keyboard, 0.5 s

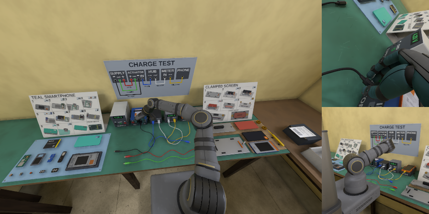R -150 641 486, -1 100 5, -99 0 -11, 15, tips 13 25 105, 20 52 106, 5 54 105. Base. Head -6 44. Camera 690, 0 70 72, 100 0 0

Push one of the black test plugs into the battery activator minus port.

> x15 thumb 0 4 -1 index 0 -3 0 middle 0 -6 0
